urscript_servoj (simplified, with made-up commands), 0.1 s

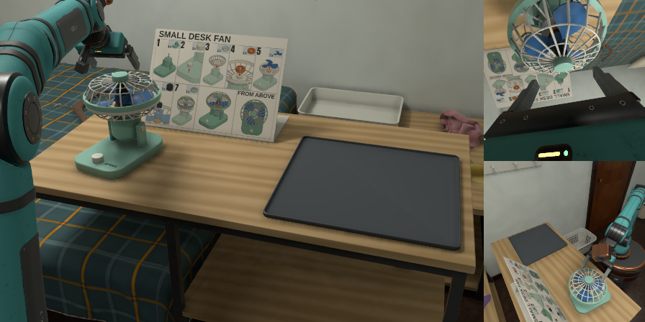R joints -31 11 84 -10 43 15, 814 419 1046, 63 24 -74, -35 94 0, 104. Base. Camera -206 -525 1506, 76 43 -49, 48 -88 -2
servoj([-0.5391, 0.1937, 1.4590, -0.1783, 0.7559, 0.2668])
rq_move(13)
set_base([0.000, 0.000, 0.0000])

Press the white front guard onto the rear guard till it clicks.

servoj([-0.5468, 0.1484, 1.4565, -0.1767, 0.8066, 0.2650])
rq_move(0)
set_base([0.000, 0.000, -0.0001])
